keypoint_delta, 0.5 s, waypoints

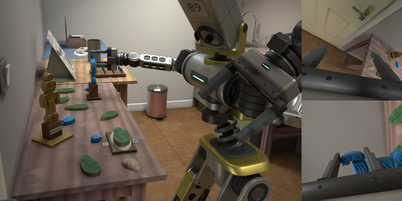R -281 314 1496, -100 -1 -3, -1 100 2, 54. L 139 198 506, -73 68 -9, -43 -34 84, 110. Base. Camera 514, 1 33 94, 100 -4 0

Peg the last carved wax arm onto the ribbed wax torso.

R501507496499510503499491503 L500500500 B500500500
